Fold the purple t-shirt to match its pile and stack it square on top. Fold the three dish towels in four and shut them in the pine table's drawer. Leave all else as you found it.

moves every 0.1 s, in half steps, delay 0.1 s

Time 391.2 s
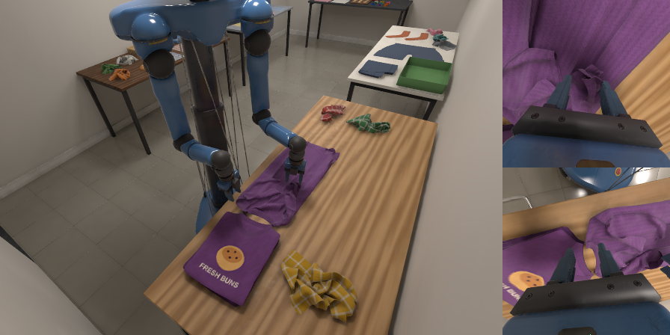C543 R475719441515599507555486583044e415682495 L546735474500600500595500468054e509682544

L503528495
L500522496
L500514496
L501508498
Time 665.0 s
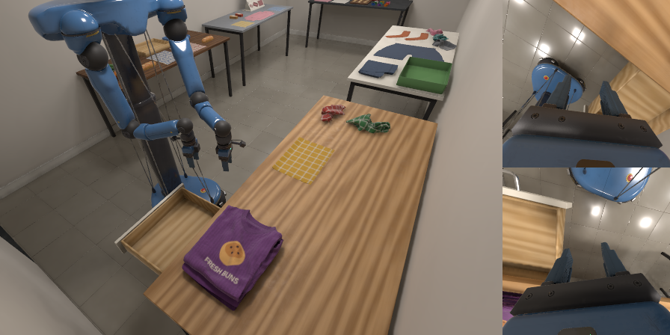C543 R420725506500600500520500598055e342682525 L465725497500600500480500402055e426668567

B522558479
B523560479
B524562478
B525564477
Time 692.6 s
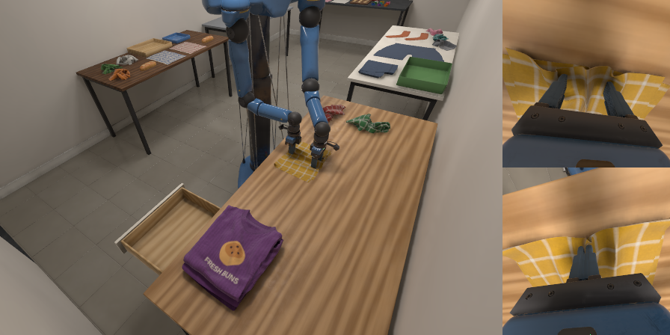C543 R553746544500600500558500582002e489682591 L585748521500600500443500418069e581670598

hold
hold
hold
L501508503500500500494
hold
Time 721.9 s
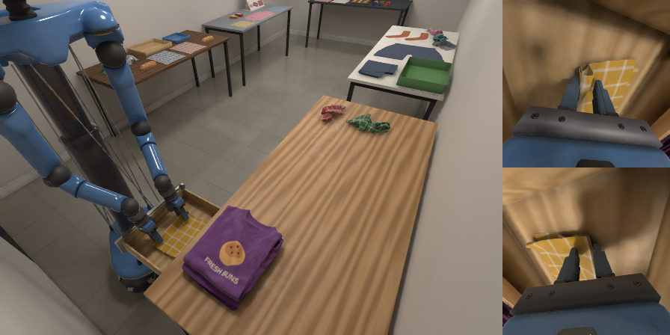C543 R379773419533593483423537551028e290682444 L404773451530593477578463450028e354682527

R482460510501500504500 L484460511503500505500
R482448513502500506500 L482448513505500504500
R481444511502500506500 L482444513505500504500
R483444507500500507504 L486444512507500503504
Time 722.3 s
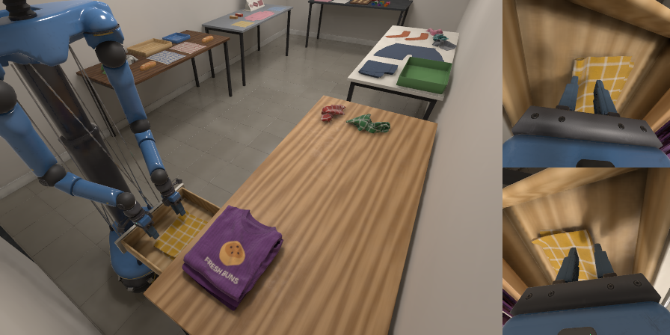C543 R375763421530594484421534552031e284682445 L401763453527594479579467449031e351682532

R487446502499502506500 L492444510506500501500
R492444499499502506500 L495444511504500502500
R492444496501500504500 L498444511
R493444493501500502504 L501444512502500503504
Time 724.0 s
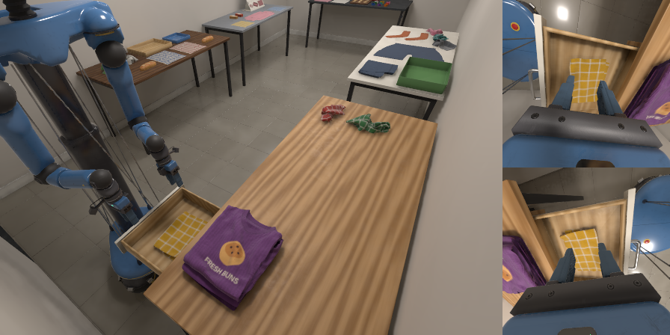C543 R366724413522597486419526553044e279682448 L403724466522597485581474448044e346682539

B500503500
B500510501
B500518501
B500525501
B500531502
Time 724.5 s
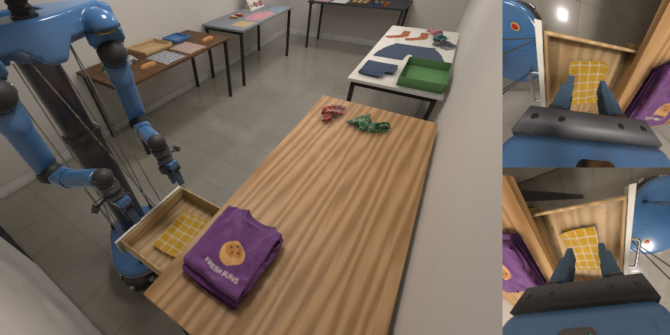C543 R368724416522597486419526553044e281682451 L405724468522597486581474448044e348682542

B499537502
B499542502
B499547502
B500550503
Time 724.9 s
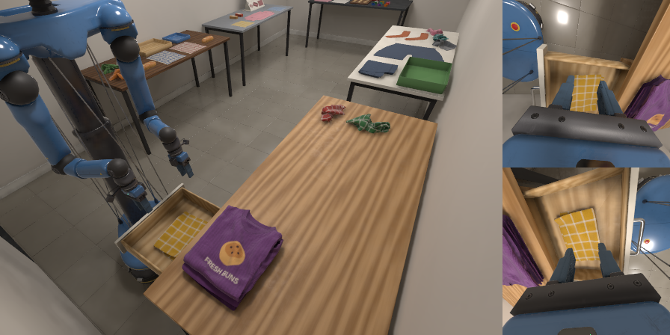C543 R378724430522597486419526552044e291682464 L415724483522597486581474448044e357682556

B500553503
B499555503
B499557503
B499558503
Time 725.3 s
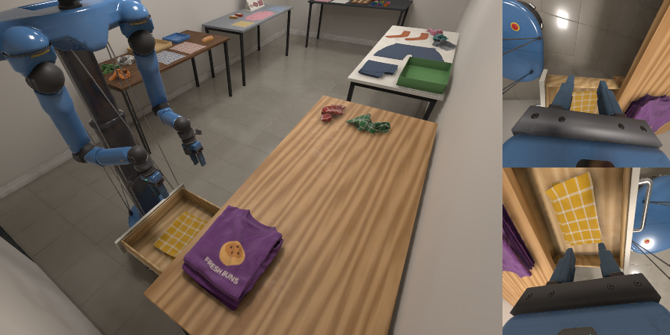C543 R394724453522597486418526551044e308682489 L430724506522597486582474449044e373682582

B500557503
B500555503
B499552503
B499550502
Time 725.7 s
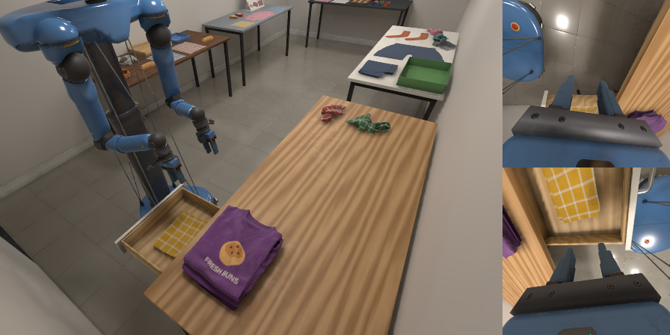C543 R407724473522597486418526551044e319682505 L443724526522597486582474450044e384682598

B500546502
B500541502
B499535502
B499529502
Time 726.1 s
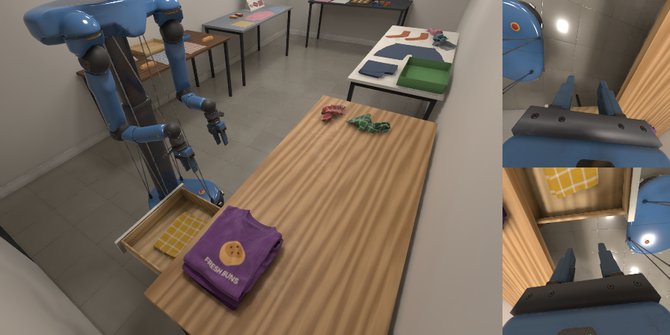C543 R420724493522597486417526550044e333682525 L455724546522597486583474450044e397682619

B500522501
B500516501
B500509500
B500504500
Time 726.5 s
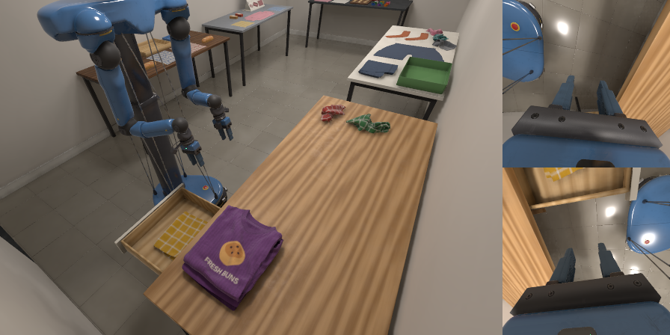C543 R425724501522597486417526550044e336682531 L460724554522597486583474451044e400682625

B501503500
B503508500
B505514500
B506520500
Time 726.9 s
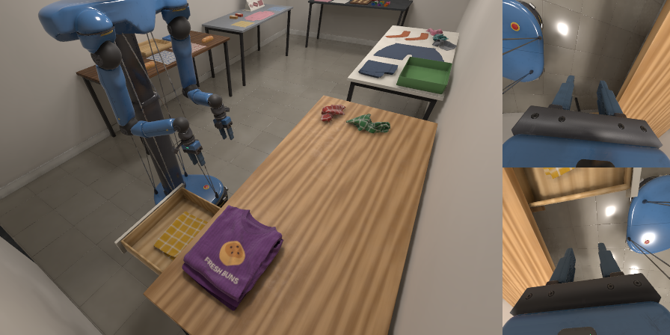C543 R426724502523596487417526550044e339682534 L461724555523596487583474450044e403682628

B508525500
B509529500
B511533500
B512537500
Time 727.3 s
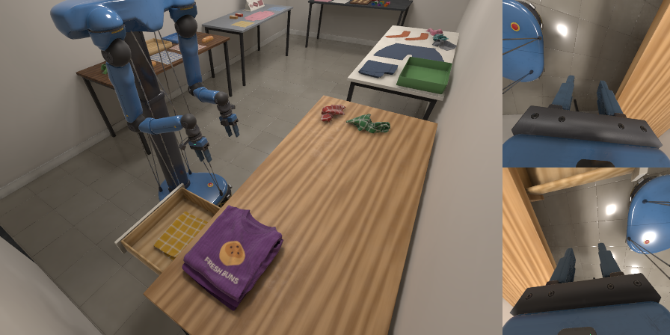C543 R435724509522597487417526550044e347682540 L470724562522597486583474451044e410682634

B513541499
B514545499
B516549500
B517552500
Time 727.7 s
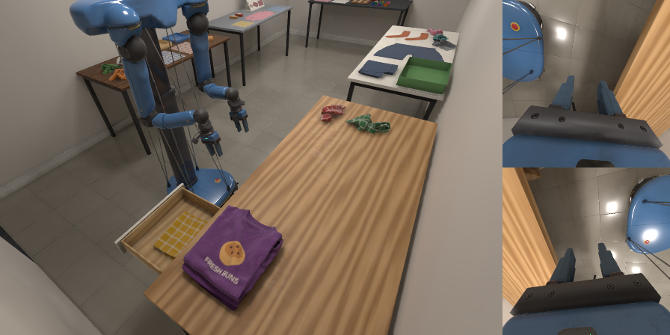C543 R449724520523597487417526550044e361682552 L484724574522597486583474450044e425682646

B518556500
B519558500
B520561500
B520563499
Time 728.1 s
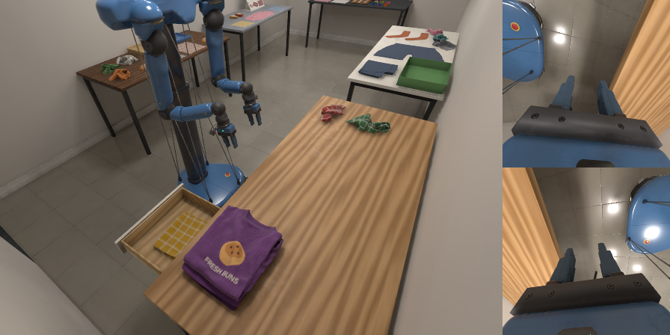C543 R472724539522597487417526550044e387682573 L508724593522597486583474450044e451682667

B521565499
B521566499
B521567500
B522568500
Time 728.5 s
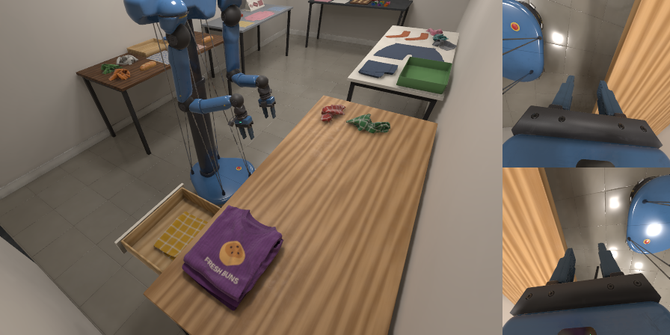C543 R493724556522597486418526550044e405682588 L528724610522597486583474450044e469682681

B522568500
B522569499
B522569499
B522568500
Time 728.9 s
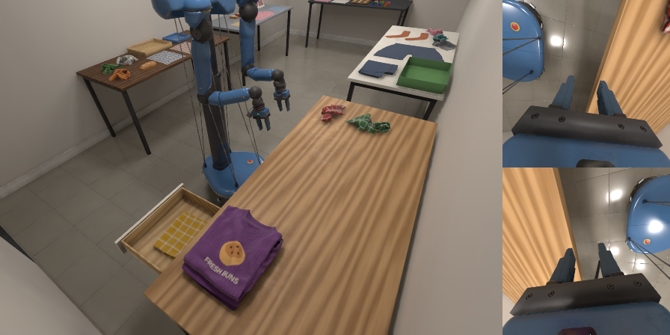C543 R518724577522597486418526550044e430682608 L553724630522597486583474450044e494682702

B521566500
B521564499
R499500498 B521563499
B520561500
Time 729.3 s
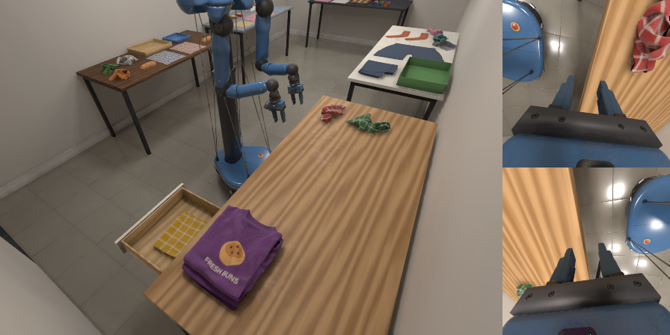C543 R545724599522597486418526550044e460682633 L581724652522597486583474450044e524682726

B518558500
B518555500
B517553500
B516550499
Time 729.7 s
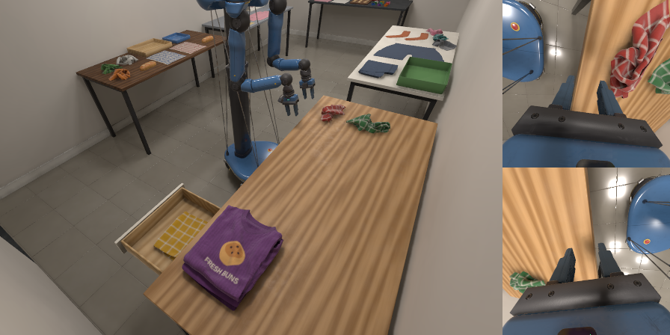C543 R564724614522597486418526550044e476682646 L600724667522597486583474450044e540682739

B514545499
B513541500
B512538500
B511534500
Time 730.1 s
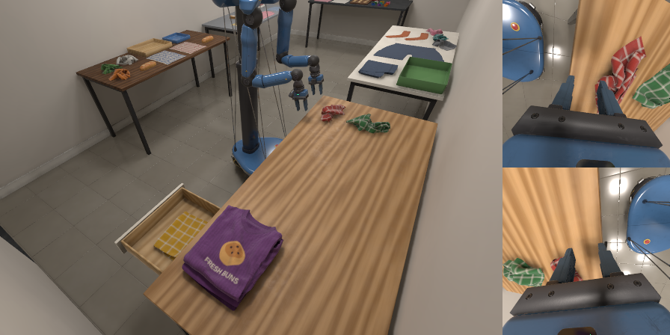C543 R583724629522597486418526550044e496682662 L618724683522597486583474450044e561682756

B510529500
B508524500
B506519500
B504514500
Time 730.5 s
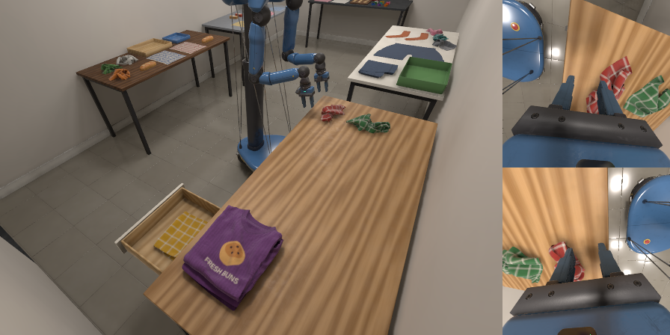C543 R593724637522597486418526550044e505682670 L629724691522597486583474450044e570682763

B503509500
B502504500
hold
hold
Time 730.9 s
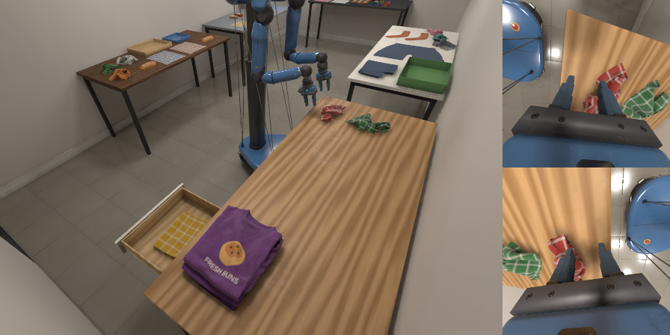C543 R596724640522597486418526550044e507682671 L631724693522597486582474450044e572682764

hold
hold
hold
L512500497499494503500
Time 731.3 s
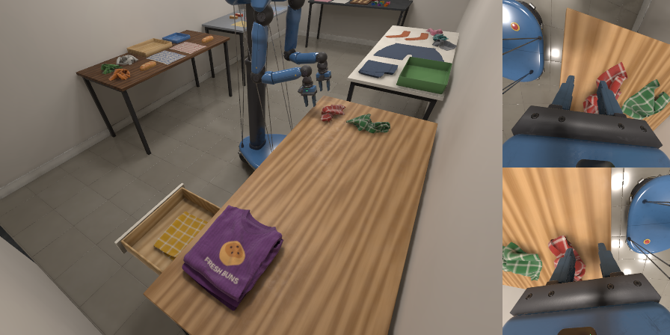C543 R595724639522597486418526551044e507682671 L631724692522597486582474450044e572682764

L524502489502486506503
L534502482501478509500
L541506478500474512504
L543508479500472512500
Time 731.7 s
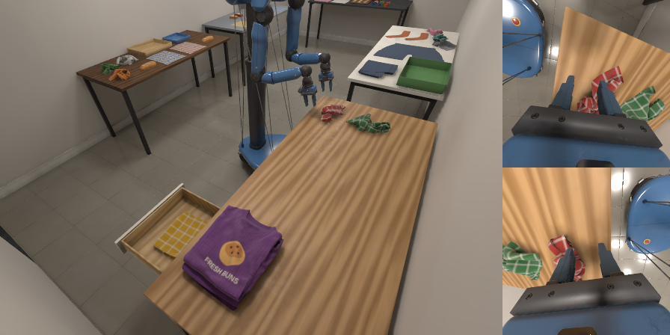C543 R595724639522597486418526550044e507682671 L636724691519597488588478458044e576682759

L542510480502472511500
L539514479502472511500
L538516478500472512500
L536518479500472512500
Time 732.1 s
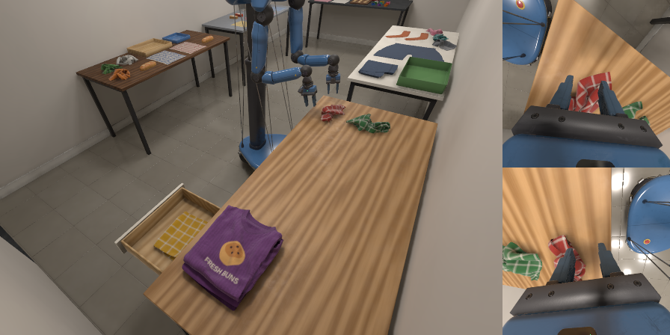C543 R595724639522597486418526550044e507682671 L645727686512599493597486478048e585681748

L536522479502472511503
L537534476504472509500
L537546476504474509500
L525554484505478508500
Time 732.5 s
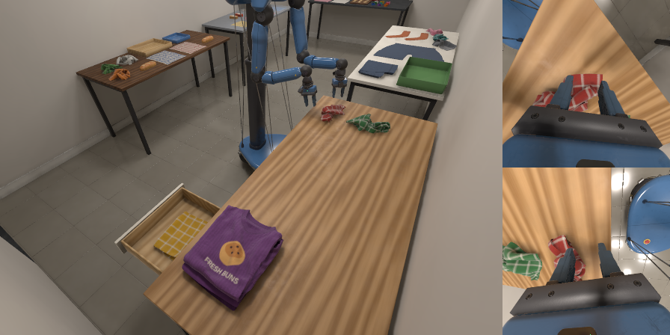C543 R595724639522597486418526550044e507682671 L654734680504600497600496503049e597677737

L512556492503484505500
L503548498
L500534500500498500500
L498516501500500500500
